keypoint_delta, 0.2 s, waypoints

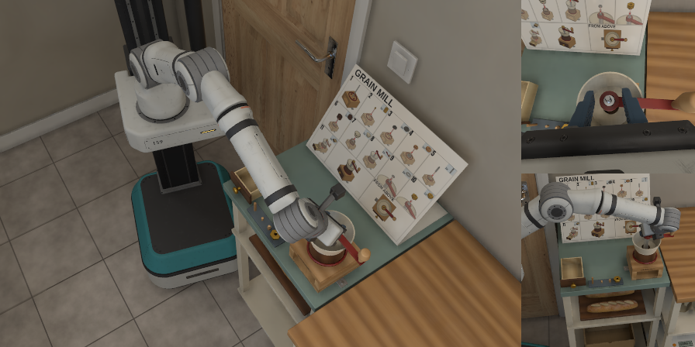R 168 1020 594, 45 78 44, 68 2 -73, 39. Base. Camera 1224, 0 81 58, 100 0 0

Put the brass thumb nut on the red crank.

R500480501496502500498502502 B500500500
